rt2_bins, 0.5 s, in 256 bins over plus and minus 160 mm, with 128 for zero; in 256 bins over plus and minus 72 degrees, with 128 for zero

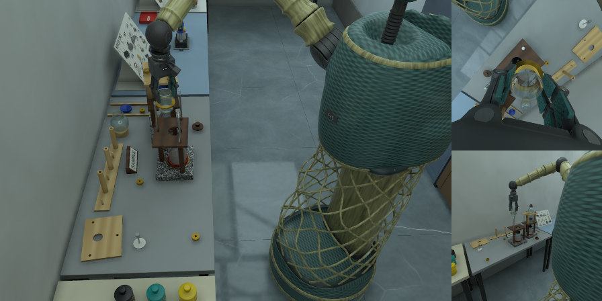R 692 -348 1152, 1 1 -100, 99 12 1, 52. Base. Camera 993 786 1972, -32 -65 -69, -91 42 2

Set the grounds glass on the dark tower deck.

0 104 110 55 128 128 153 166 128 128 128
